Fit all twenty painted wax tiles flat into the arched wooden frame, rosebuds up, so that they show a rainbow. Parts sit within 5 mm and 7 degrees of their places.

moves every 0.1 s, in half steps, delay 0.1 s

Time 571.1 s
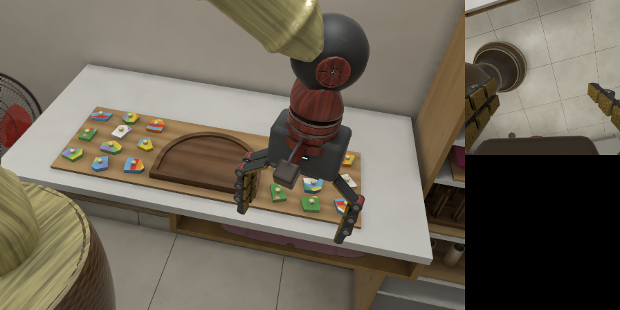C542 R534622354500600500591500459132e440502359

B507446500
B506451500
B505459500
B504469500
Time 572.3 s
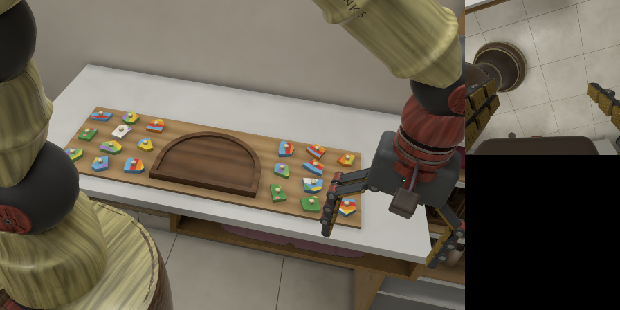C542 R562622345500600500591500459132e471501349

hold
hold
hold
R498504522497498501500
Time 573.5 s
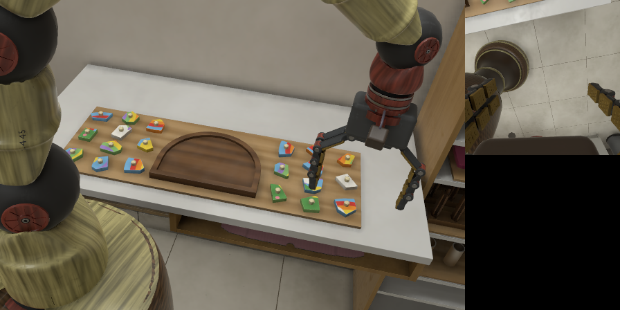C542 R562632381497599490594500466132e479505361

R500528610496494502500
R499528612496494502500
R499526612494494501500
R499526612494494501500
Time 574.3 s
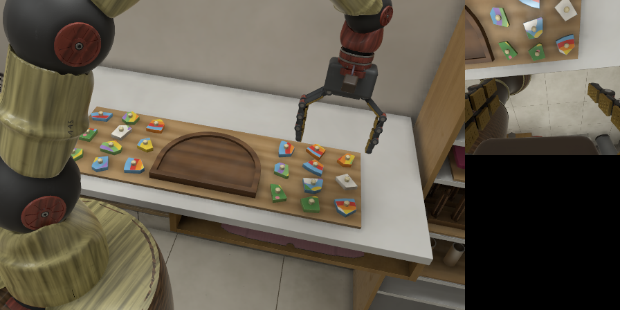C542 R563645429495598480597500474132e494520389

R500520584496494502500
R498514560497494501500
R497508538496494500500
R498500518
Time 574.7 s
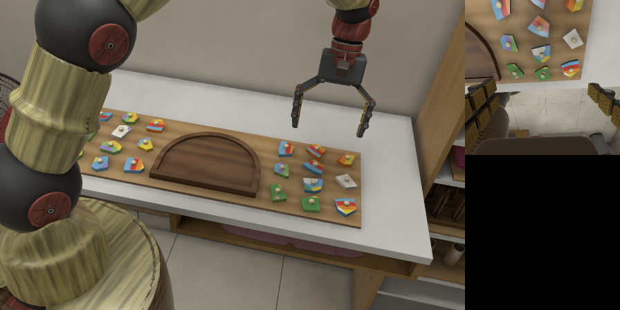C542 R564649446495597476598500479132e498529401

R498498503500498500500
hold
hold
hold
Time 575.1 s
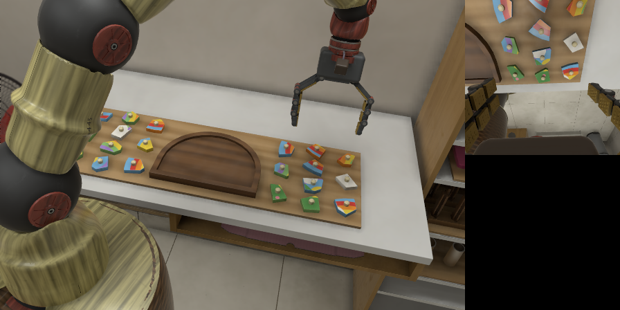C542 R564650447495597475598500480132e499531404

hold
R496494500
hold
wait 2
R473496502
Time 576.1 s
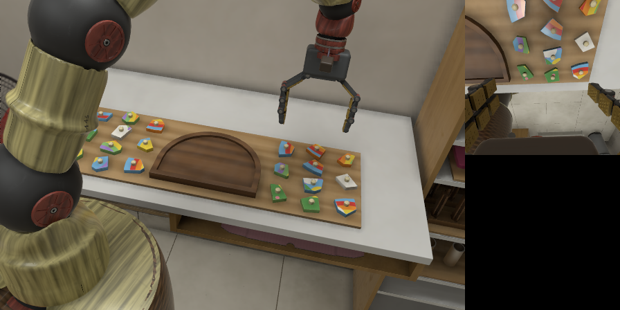C542 R554649449495597475598500480132e493527403

R380496522
R379496524
R379496524
R380496522
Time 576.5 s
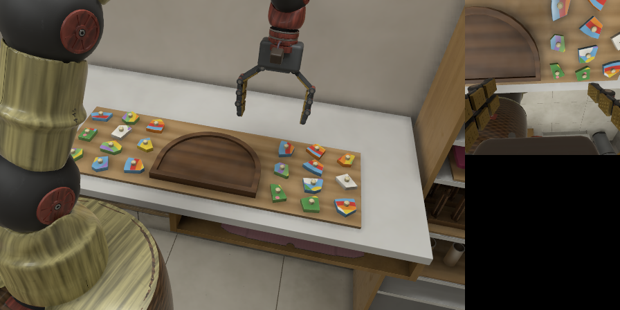C542 R529649454496597475598499480132e480521404

R379496521
R379496521
R379496524
R380496522
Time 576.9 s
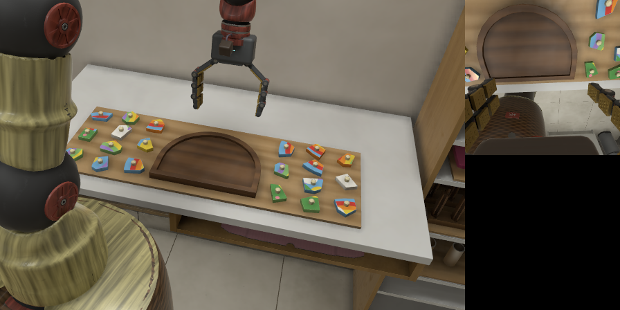C542 R504649459496597475598499480132e468517404

R380496522
R382496523
R380496522
R381498521
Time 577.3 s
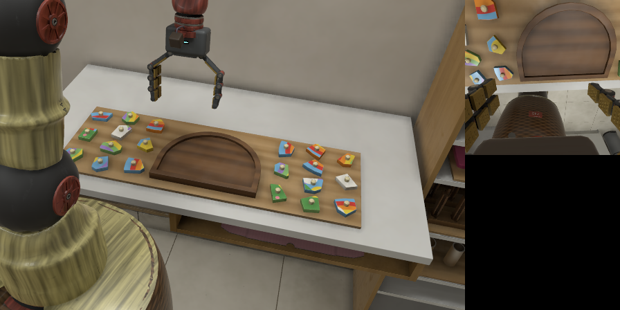C542 R478649465496597475598499480132e457515405

R381498521
R382496523
R385496523
R396496520
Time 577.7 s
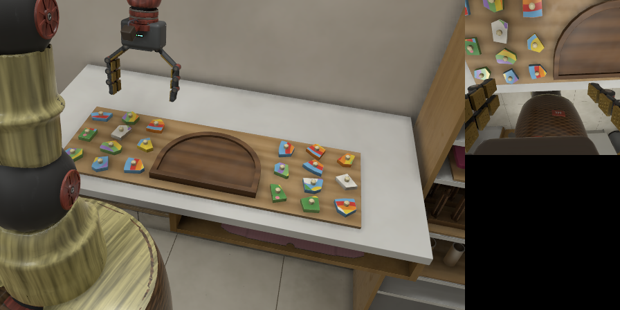C542 R453649470496597475598499480132e446515407

R412498516
R436496512
R458496507
R480496502
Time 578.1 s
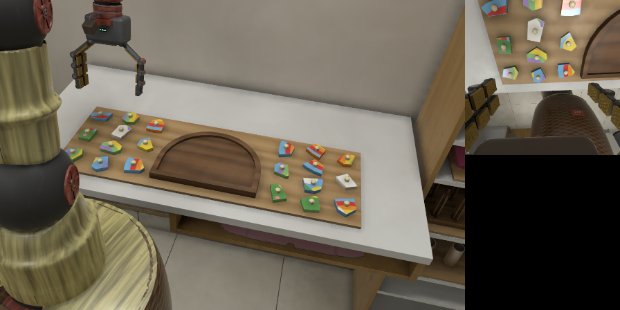C542 R434649474496597475598499480132e439516410

hold
hold
hold
hold
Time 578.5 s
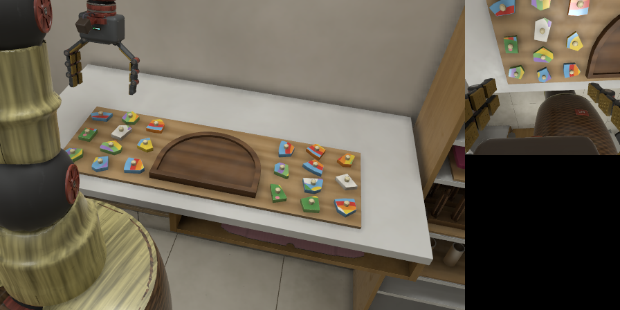C542 R431649474495597475598500480132e438516410

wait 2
R504496498
hold
R502498497
hold
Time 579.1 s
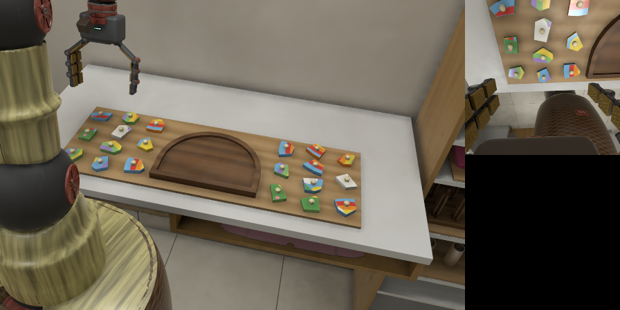C542 R432649475495597475598500480132e438516410

hold
R490514501504506498460
R481530505508512498460
R474540505509514496460
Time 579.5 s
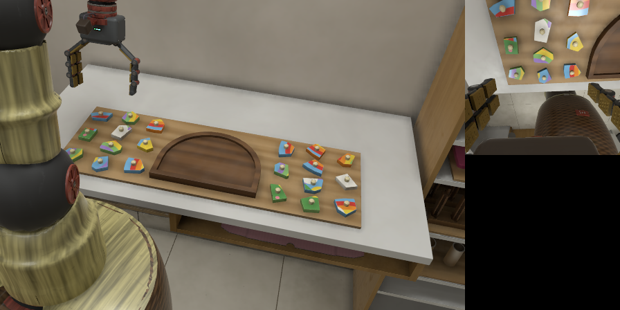C542 R431650475495597476598500478132e437516410

R473538509511514497500
R474538508511514497460
R476538509511516497460
R474538508511516497460
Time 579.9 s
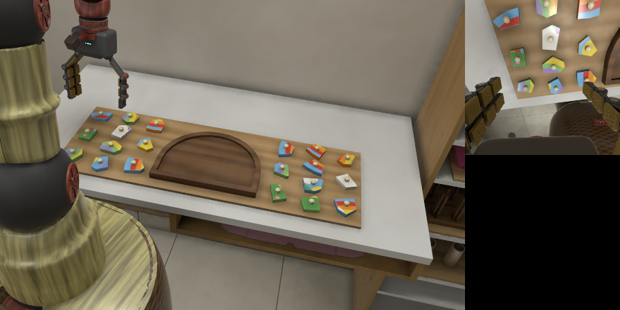C542 R425659477495598482595499468117e435519413

R474538508511514497460
R475538506512514496460
R474538508512514496460
R474538508511514497460
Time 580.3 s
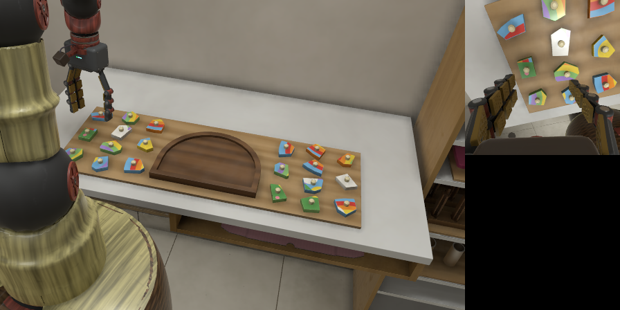C542 R420668479496599490590499457080e431522415

R477538507509514496460
R480534506510514495465
R482528506509512496500
R490516501506508499500
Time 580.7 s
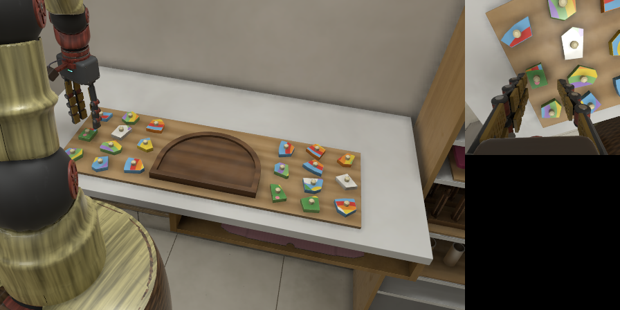C542 R414677481499600497585499448044e427526418

R497502498503504499500
hold
hold
R500512500
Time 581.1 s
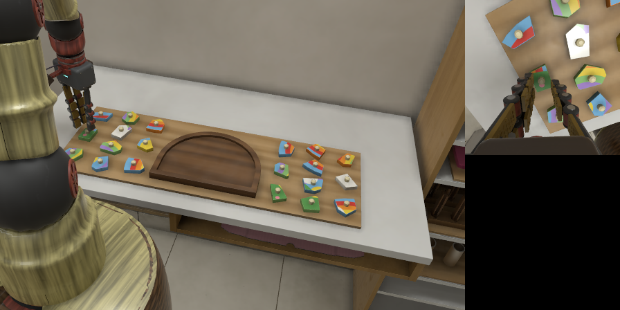C542 R413679482500600500583500445027e426527419

R502528501500500500473
R502528501
R500514500
hold
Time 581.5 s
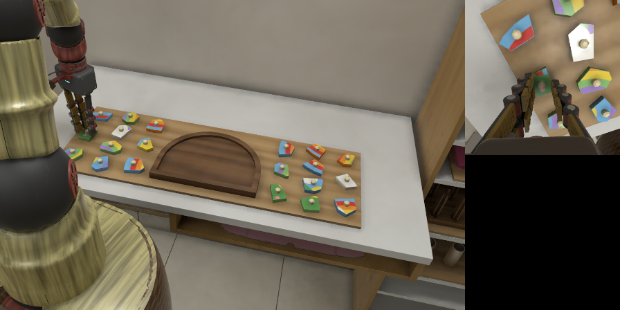C542 R413684482500600499583499445026e425530421

hold
R502496497
hold
hold
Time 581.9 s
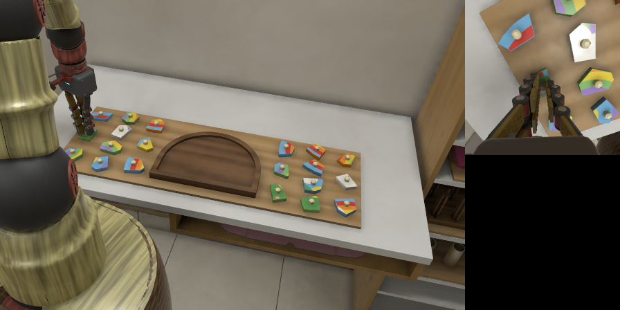C542 R413685482500600500583499445010e425531422

hold
hold
R501466498
R506438494
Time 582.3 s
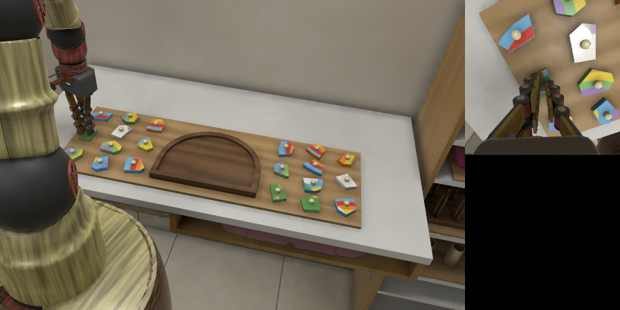C542 R413685482500600500583499445009e425531422

R536426484
R570438470500498500500
R600460463
R613480457
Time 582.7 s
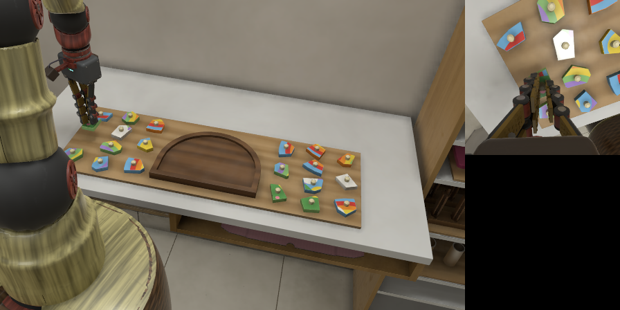C542 R420672479500600500584500445009e430522413

R617494455
R617496455
R618498453
R618498453
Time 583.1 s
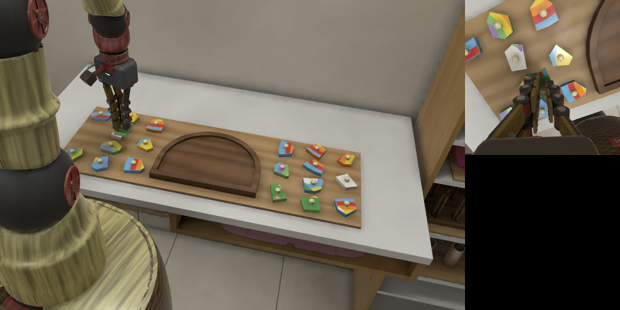C542 R444670471499600500584501446009e442518407

R618498453499498497500
R620498454
R620498454
R620498454
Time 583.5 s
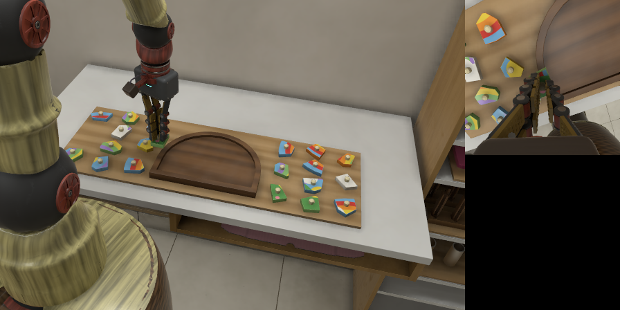C542 R469670461499600500584501446009e453516402

R618498453499498497500
R620498454
R620498454
R616502457
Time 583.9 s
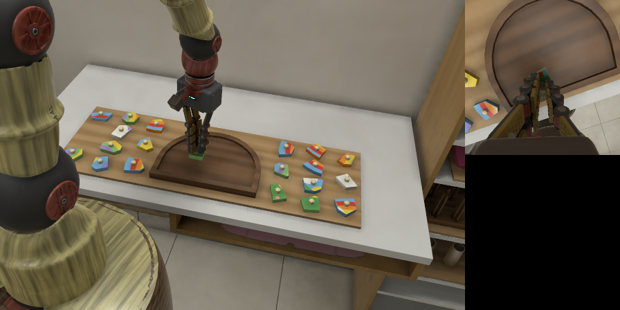C542 R494670452499600500585501447009e465516397

R602510460
R584516467
R559518477499498497500
R537518485
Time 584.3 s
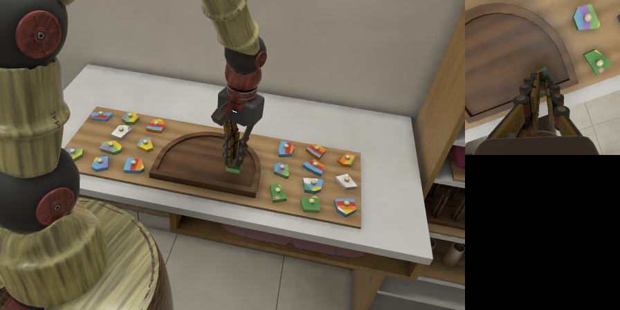C542 R515672444499600500585501447009e476519395

R517510492
hold
R498498499500500500500
hold
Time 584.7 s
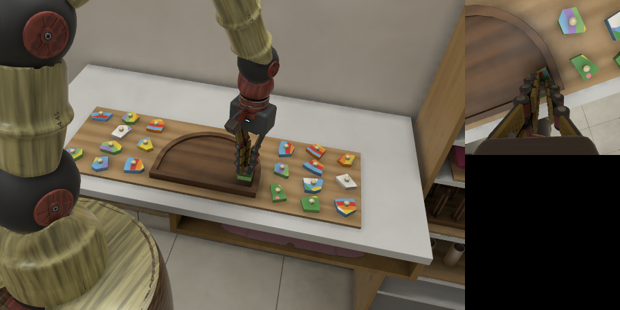C542 R520675442500600500585500448009e480521396

R500498500
hold
hold
R498496499
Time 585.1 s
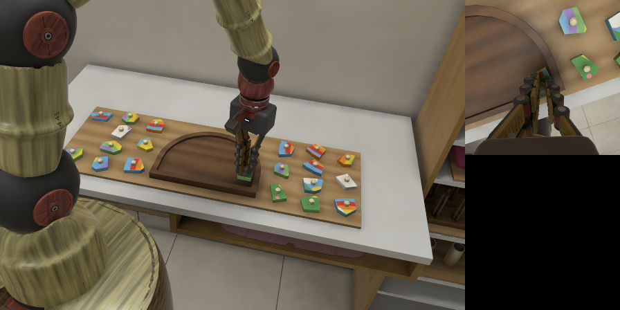C542 R520675442500600500585500448009e480521396

R497496501
hold
R498496499
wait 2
R499500497
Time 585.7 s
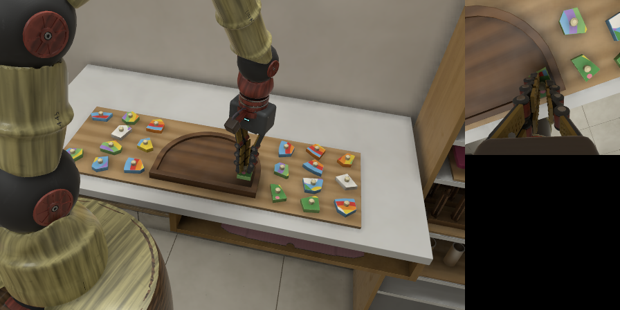C542 R520675442500600500585500448009e480521396

R501504498
R500508500
R500508500
R499508497
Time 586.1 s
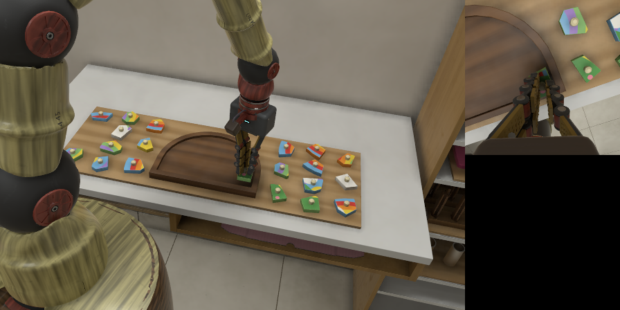C542 R520677442500600500585500448009e480522397

R499508497
R498510499
R498510499
R499510497
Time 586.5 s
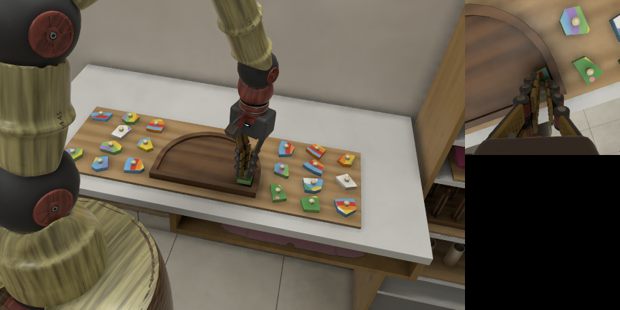C542 R520679442500600500585500448009e481523398

R499508497
R500504496
R501502494501502498510
R501500494500502500509
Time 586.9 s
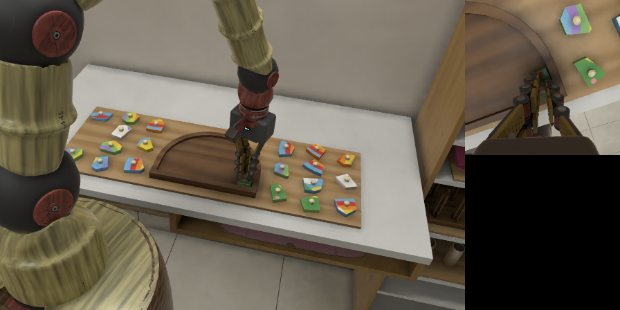C542 R521681442500600500585500448009e482525399

R500498496500500500500
hold
hold
hold
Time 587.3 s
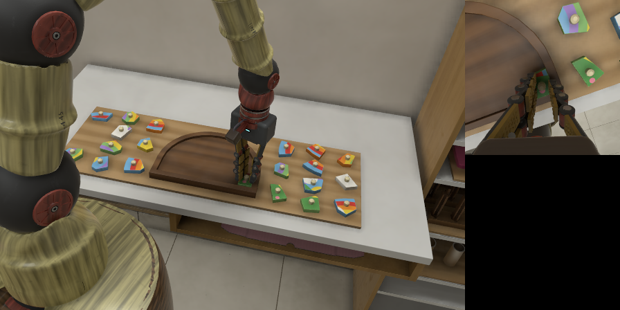C542 R521682441500600500585500447018e483525398

hold
R498496499
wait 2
R498476499
R503458502500502500509
R528452520500516500500
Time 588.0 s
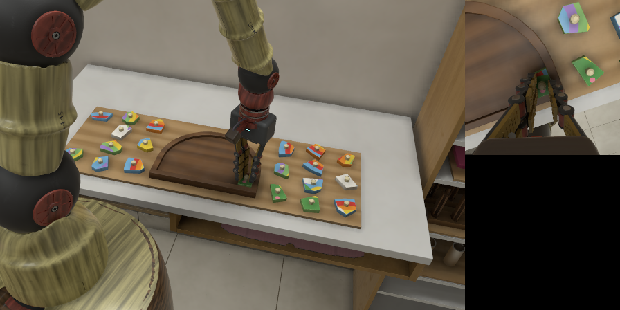C542 R521680441500600500585500447018e482524398

R555466536500530500500
R583480556500536500500
R596492566500536500500
R602496570500536500500
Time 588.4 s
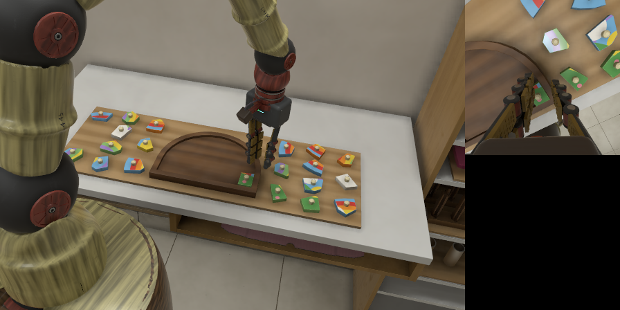C542 R531673449500600500574500433027e485524399

R600496567501536498500
R598498565501536498500
R596502566501538498500
R584510559501538498500
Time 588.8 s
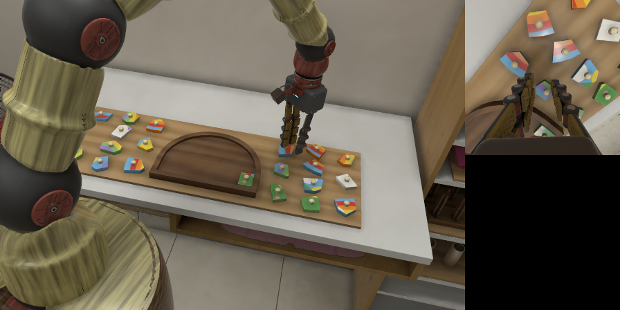C542 R553673463499600500554500416027e497535407

R569518548502536497500
R546520533502532497500
R526520519502526497500
R509510508501516498500
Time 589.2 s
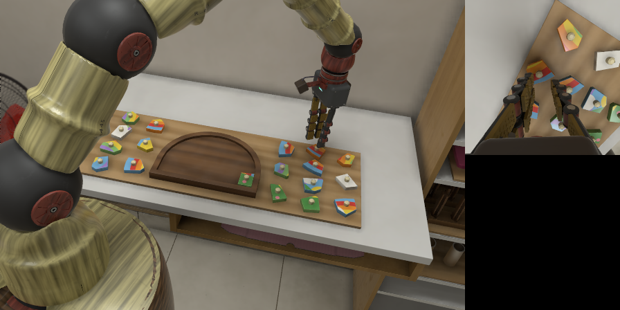C542 R569677474499600500530500405027e506548414

hold
hold
hold
hold
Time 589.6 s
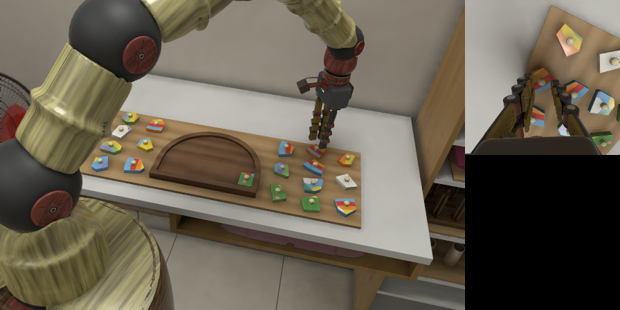C542 R570679475499600500524500403027e507550415

hold
R497498498
hold
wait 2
R496514500
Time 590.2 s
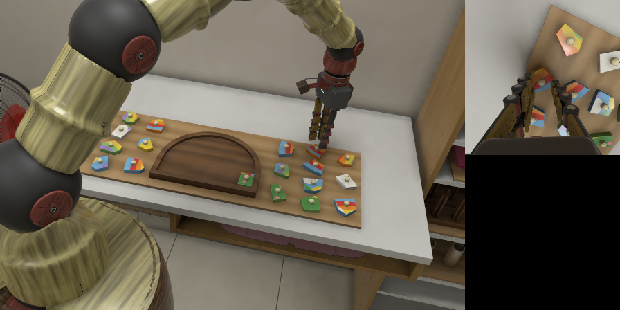C542 R570679475500600500524500403027e507550415

R493530500501500498473
R494530499
R497512501
R498502499500500500500
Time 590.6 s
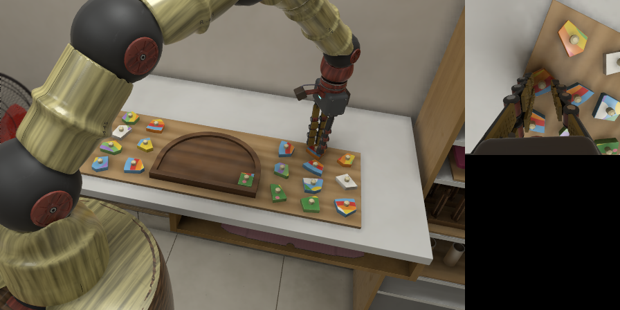C542 R570684475500600500524500403027e508553416

hold
hold
hold
hold
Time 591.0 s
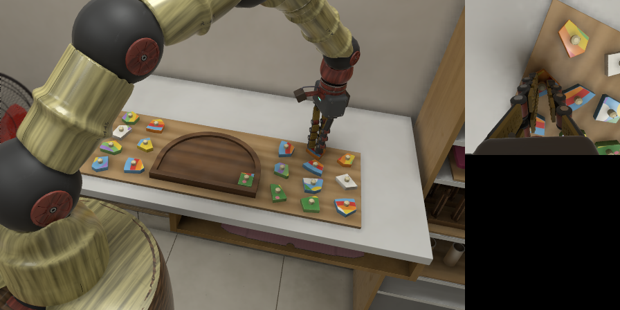C542 R570685475500600500524500403010e508553416

hold
R498466499
R495440497500498500500
R484432492500484500500
